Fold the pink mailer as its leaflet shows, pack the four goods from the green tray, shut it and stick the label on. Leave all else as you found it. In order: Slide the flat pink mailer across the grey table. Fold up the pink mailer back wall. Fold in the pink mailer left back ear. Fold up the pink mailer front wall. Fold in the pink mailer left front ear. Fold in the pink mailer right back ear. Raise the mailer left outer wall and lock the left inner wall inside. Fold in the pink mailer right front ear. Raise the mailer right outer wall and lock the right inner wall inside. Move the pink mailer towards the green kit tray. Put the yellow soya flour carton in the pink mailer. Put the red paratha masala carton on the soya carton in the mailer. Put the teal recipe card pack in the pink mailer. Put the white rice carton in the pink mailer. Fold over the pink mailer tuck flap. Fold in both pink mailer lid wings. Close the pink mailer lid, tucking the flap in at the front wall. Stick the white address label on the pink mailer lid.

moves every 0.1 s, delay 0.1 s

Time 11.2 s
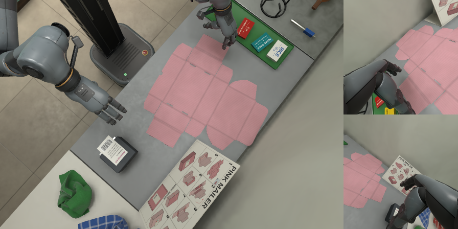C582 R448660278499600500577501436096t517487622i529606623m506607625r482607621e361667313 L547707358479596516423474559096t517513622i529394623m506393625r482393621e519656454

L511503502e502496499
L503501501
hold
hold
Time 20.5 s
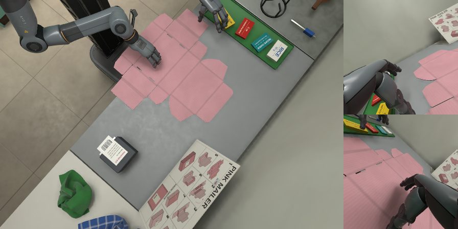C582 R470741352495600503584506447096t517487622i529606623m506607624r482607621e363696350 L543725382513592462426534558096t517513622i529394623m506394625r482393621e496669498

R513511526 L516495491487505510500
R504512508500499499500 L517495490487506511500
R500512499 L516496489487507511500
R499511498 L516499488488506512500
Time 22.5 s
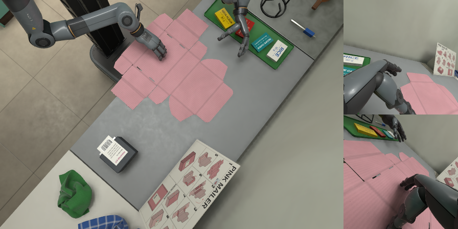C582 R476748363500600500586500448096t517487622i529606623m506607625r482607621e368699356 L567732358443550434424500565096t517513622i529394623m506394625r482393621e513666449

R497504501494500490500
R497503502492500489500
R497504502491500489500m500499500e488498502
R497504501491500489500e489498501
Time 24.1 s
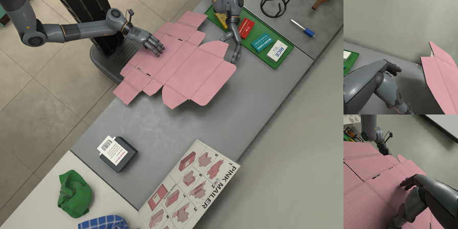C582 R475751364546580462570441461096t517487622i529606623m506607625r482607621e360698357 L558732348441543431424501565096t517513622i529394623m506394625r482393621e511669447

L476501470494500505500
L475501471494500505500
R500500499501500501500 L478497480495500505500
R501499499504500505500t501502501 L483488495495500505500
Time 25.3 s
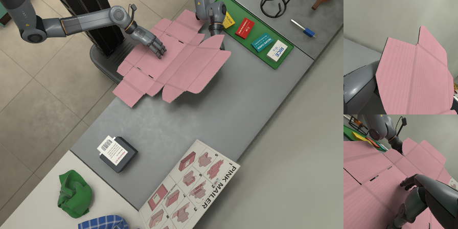C582 R476749364522596482582472450096t517488622i529606623m506606624r482607621e359699361 L537727339438533429425501566096t516511622i529394623m506394625r482393621e510672456

R502503497511500514500t500499500m500501501 L492510506504500497500t501503499
R502503497511500514500m500502501 L491511506503500498500t501505499
R502503497509500512500 L488510509503500498500
R501504498506500509500 L485508512503500498500t502506498
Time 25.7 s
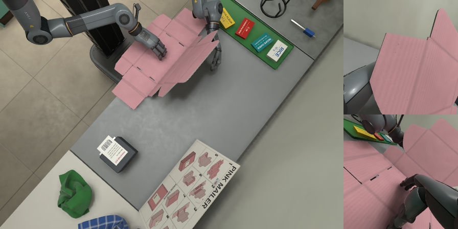C582 R476748363507600495585492448096t517487622i529606623m506607624r482607621e365700360 L534730341440539430425500566096t516510623i529394623m506394625r482393621e509673460

R500505499 L481504515503500496500
L478500518502500493500t501507498
R498507500501500501500m500503500 L478499516502500491500t500508497
R498508500500500499500 L480501512504499489500t498508497
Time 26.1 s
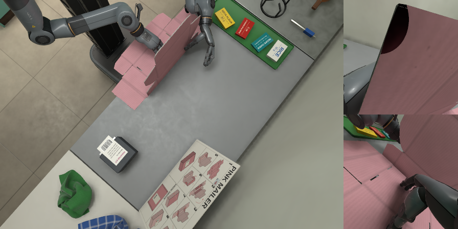C582 R476748363501600499585499448096t517487622i529606623m506606625r482607621e367700359 L526732348443546432425504565096t519510623i529394623m506394625r482393621e506674470

R499508499500500499500 L482502508506499488500t498508497
R499508499500500499500 L483504506508499487500t498507497
R499508499499500498500 L482507505508499487500t498508497
R499508500499500498500 L479509506507498486500t497508497
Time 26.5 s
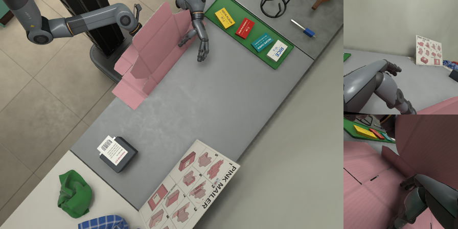C582 R476749363505600497585494448096t515484621i529606623m506608625r482607621e366700360 L520732352454561436425513565096t520512622i529394623m506394625r482393621e501677479

R499508500499500498500t503505502 L482508504506498489500t496507497
Rt504507503 Lt495506497
R500506499501500501500t505508503 L500504497501499502500
R501505498502500503500t505508503m500498500 L511502494497500509500t498507497
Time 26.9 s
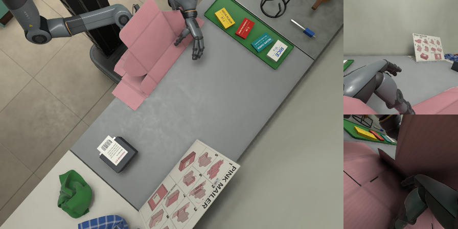C582 R476750363508600495585491449096t514483620i529606623m506610625r482607621e364699360 L515733354462569438426518565096t516513622i529394623m506394625r482393621e495681482

R501504498502501504500t505508503 L519501491495501514500
R501504499502501504500t505509503m500497500 L523501489494501516500
R501503499502501504500m500496501 L526504487494501516500t499503499
R501503498503501504500t504508502m500495501 L527507485494501516500t500501500
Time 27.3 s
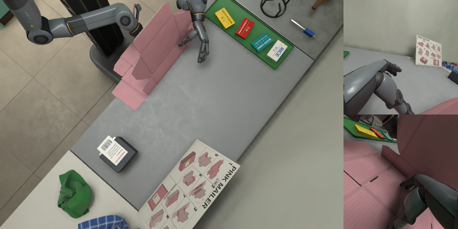C582 R476749363503600498586496449096t518487622i529606623m506611623r482607621e366700360 L522732350448555434425507565096t515517620i529394623m506394625r482393621e502676477

Rt502506502 L528510482494500513500t500499500
R499504499502500503500m500495502 L528517479494500509500t501499501
Rt500501501m500495502 L521516483495500505500t501497501
Rt499500500 L511507491t501496502
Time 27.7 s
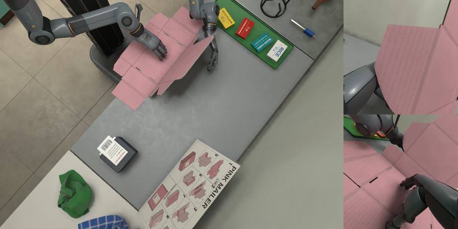C582 R476748363500600500586500448096t520492623i529606623m506609624r482607621e367700359 L533737342439539431425500566096t516516620i529394623m506394625r482393621e508674459

Rt498499499
Rt498499499m500495502 Lt501498501
Rt498498499
Rt498497499
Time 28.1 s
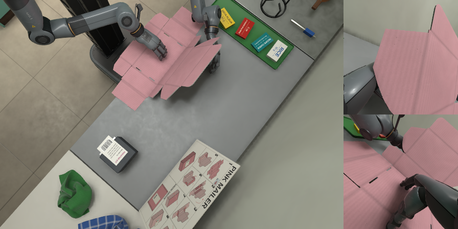C582 R477748363501600500586499448096t519491623i529606623m506609624r482607621e367700359 L535738341439538430425500566096t516513622i529394623m506394625r482393621e507675454

Rm500494501
Rm500493501
Rt500499500
Rt500499500
R498505500
hold
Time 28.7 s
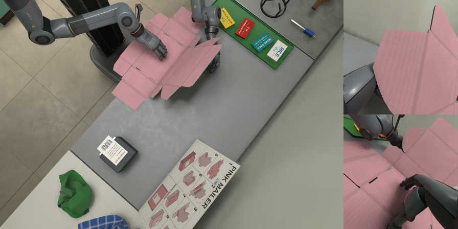C582 R477748363501600500586499448096t517488622i529606623m506608624r482607621e367700359 L535738341439538430425500566096t517513622i529394623m506394625r482393621e507675454

Rm500493502e503500494
Re507496477
R498505501e511490462
R498506501m500492502e515486456
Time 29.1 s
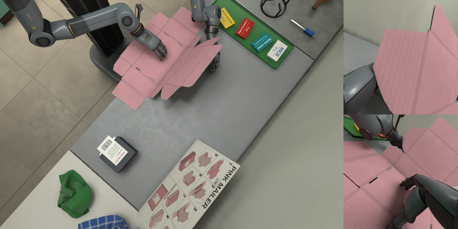C582 R477748363501600500586499448096t517487622i529606623m506608624r482607621e368699355 L535738341439538430425500566096t517513622i529394623m506394625r482393621e507675454

Re517483456
Re520481458
Re522478461
R497506501e523476464
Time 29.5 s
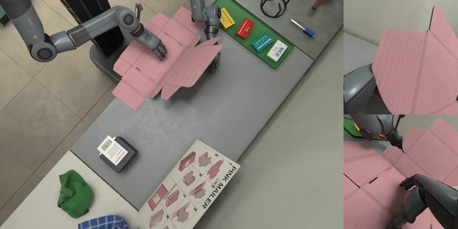C582 R477748363501600500585499448096t517487622i529606623m506608625r482607621e375692337 L535738341439538430425500566096t517513622i529394623m506394625r482393621e507675454

Rm500491502e525475468
Re527473471
R497507500e528472474
R497507500502499504500e528471477
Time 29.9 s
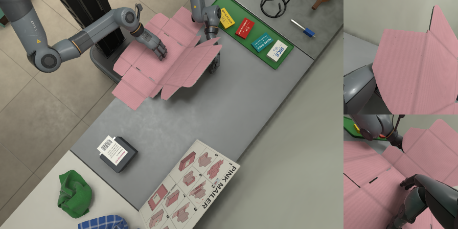C582 R477748363502600499585498448096t517487622i529606623m506608625r482607621e385682323 L535738341439538430425500566096t517513622i529394623m506394625r482393621e507675454

Re520480486
R497507500502500503500m500490501
hold
hold
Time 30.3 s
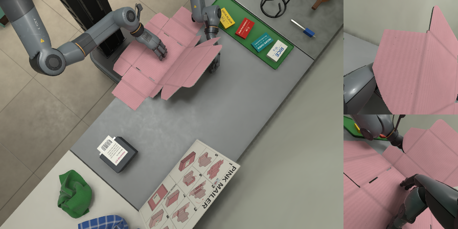C582 R477748363501600499586499448096t517487622i529606623m506608624r482607621e392674316 L535738341439538430425500566096t517513622i529394623m506394625r482393621e507675454

hold
R494498496501493503500t500501500i500499500m500489502r500499500 L503500505501499499500t500498501i500502501m500502500r500503500
R492491492500485503500t500502501i500498501m500487503r500498500 L506500509503498497500t500495502i500503501m500501500r500505500
R494488488499481502500i500499501 L507500511504498497500t500485503i499508502m500504500
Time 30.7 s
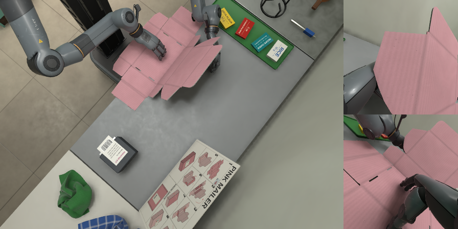C582 R476747363500600499588500452096t517487622i529606623m506604625r482607621e392672315 L535738341440539430424500565096t517512622i529394624m506394625r482394621e507675455

R497490487498481501500t500502501i500498501m500502500r500498500e495473482 L506500512504498497500t500497501i500503501r500503500
R499494487498481501500m500507499 L507499512503498497500t500498500i500504500m500504499r500503500
R500497487498481501500t500502501i500498501r500498500 L507499512503498497500t500501499i500504499m500504499r500505500
R500499486497481500500 L507500512503498498500m500504500
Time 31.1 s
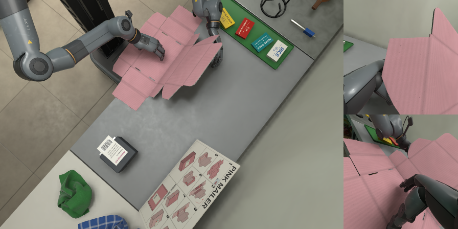C582 R474743357499600497598500479095t517489623i529603625m506599626r482604621e389662308 L538738346444545431422500563089t517505624i528400625m506398625r483399621e509673461

R501499486497482500500t500502501i500498500m500500499r500498500 L506501511504498498500t500497500i500501500m500502500r500506500
R502499487497482500500t500503501m500500499 L504500508504498497500t500486501i500506501m500506500
R502500488498481499500t500508502i500496501m500499500r500497500e503480493 L503501506503499497500t500479501i499510501m500507500r500505500
R504501489498481499500t500502500i500499500m500498500e505481494 L503501505503500497500t501472500i499515501m500509500
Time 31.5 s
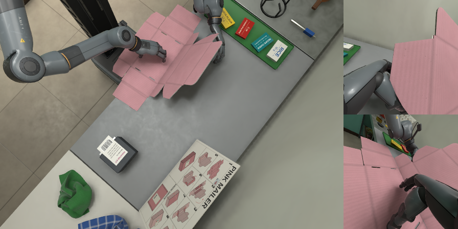C582 R475743351501600492599500510092t517492624i528600625m506602625r482602621e387654304 L541738351449552432420500560076t517497624i528406625m506404624r483406621e509672466

R505502489497481499500t500505501i500497501r500496500 L503501505504500497500t501477498i499514500m500509500r500505500
R506503490498481499500t500499499i500500499r500498500 L502501504504500497500t501486497i499511499m500510500
R507503491498482499500t500502500i500497500m500496500r500496500 L502501505504500498500t499515499i500497499m500504500r501506500
R507502491498482498500t500501499i500498499m500496500 L502501505504500498500t499520500i501492499m500500501r500503500
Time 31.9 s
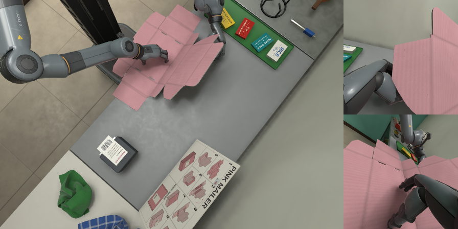C582 R478744346506599489592499539086t517497624i528598625m506600625r483598621e390647302 L542739353451558435420500560037t518472623i526422625m506415624r484411621e510670467

R507503491498481498500t500505501i500498501m500498500r500496500 L502501504503500497500t499512501i500498500m500504500r501509500
R507503491498481499500t500515501i500493501m500496500 L502499501503500497500t500506500i500499500m500501500r500503500
R506504491498483499500t499500500i500499500m500500499 L503498498504500497500t500501500
R504509494499490499500t500507500i500496500m500497500
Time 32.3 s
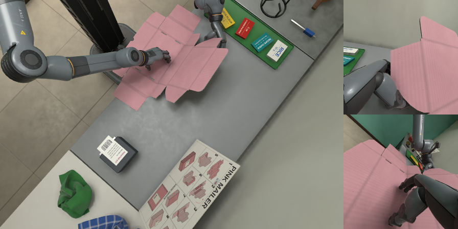C582 R481745342512599489578498563073t517505625i528593626m506596625r483594621e396641302 L544739354453563438420500560055t517489624i527417625m506417625r484417621e511668469

R501513498499496500500t500493499i500504499
R500509501t500500499i500501500
Rt500506500i500498500m500497500
Rt500508500i500497500m500497500
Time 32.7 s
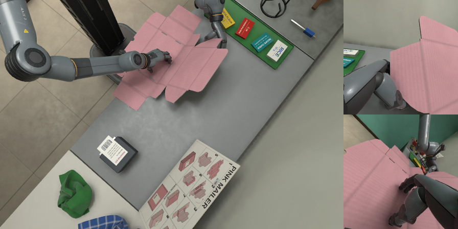C582 R482747341514598488573498568074t517502624i528593625m506594625r483594621e399641302 L544739354454564439420501560057t517490624i527416625m506416625r484416621e512667468

Rt500506501m500498500 L501501499t500501500
Rt500503500i500498500 L501501502
Rt500501500i500499500m500501500 L499501516500497500500
R498507499 L495501530500495500500
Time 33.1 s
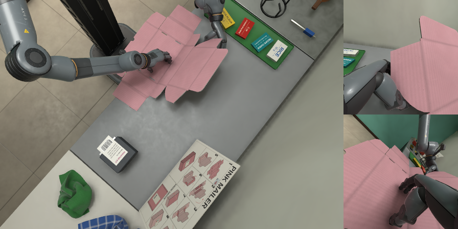C582 R482747341513598489573498568072t516503624i528592625m506592625r483594621e399641302 L544739355454564439420501560057t517490623i527416625m506416625r484416621e512667468

Rt501500500m500502500 L487501536500496501500
Rt500499500i500501500 L477501531499497501500r500499500
L471502525498496501500
Rt500499500 L471502519497495502500t500503500i500497500m500498500r500497500
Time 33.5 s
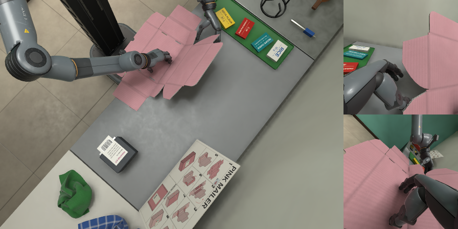C582 R482747341514598489573498568074t516502624i528592625m506593625r483594621e399641302 L538739368458564436417500555057t517490624i527416625m506416625r484416621e504670484

L480501510497496502500t500505500m500497500
L490501503497497502500m500498500
Rt501498500 L494501499497498502500t500508500i500496500m500496500r500496500
L495502499498498502500t500506500i500498500m500498500r500498500
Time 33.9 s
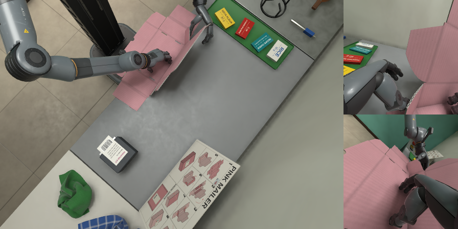C582 R482747341514598489573498568074t516502624i528592625m506593625r483594621e399641302 L529739373460560430413501550063t517493624i527414625m506414625r484413621e493677493

L494502499498498502500t500510499i501495500m500494500r500495500
L494502499497498501500t500507499i500497500m500497500r500497500
L494501499497498501500t501512499i501494500m500494500r499494500
L494501498497498502500t501508499i500497500m500497500r500497500
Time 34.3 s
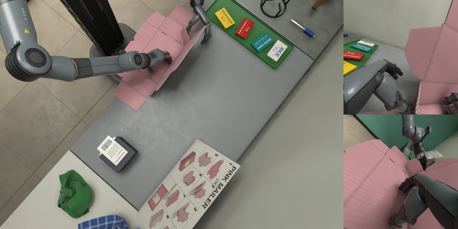C582 R482747341514598489573498568074t516502624i528592625m506593625r483594621e399641302 L527739373461556427412501547074t516499623i528409625m506409625r483409621e488680493

L493501495497498502500t501512499i501494500m500494500r499494500
L492501494496498502500t501507499i500497500m500496500r500497500
L491501493495498502500t501509498i501494500m500494500r499494500
L491502492495498503500
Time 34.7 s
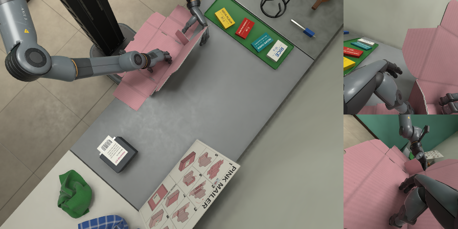C582 R482747341514598489573498568074t516502624i528592625m506593625r483594621e399641302 L524739371462551423411501545090t517510623i528403625m506403625r483403621e483684493

L489503486495497504500t501504499m500497500
L488503481494496506500t500496502i500502500m500501500r500501500
L490502482497496505500t500489503
L494501486500497504500t500483504i500505501m500503500r500505500
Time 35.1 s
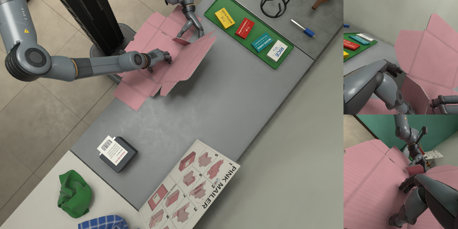C582 R482747341514598489573498568074t516502624i528592625m506593625r483594621e399641302 L519740365462541417409498541095t517512622i528401625m506400625r483400621e476690489

L497501489t500476503i499509502m500505500
L499501491501499502500t500477502i499510502m500506500r500504500
L500500491502499501500t501472499i499514501m500508500
L500500491502500501500
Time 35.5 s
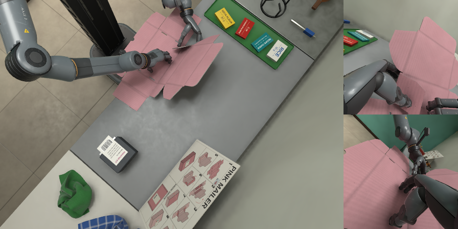C582 R482747341514598489573498568074t516502624i528592625m506593625r483594621e399641302 L517740361463541417408493538063t517488626i527410627m506406625r483405621e474692486

L500500491501500501500t501490498i500506499m500504500r500503500
L500500491t500499498m500503500r500505500
L500499492t500505499i500499499r500505500
L500499493t499510500i500499499m500504500r501507500
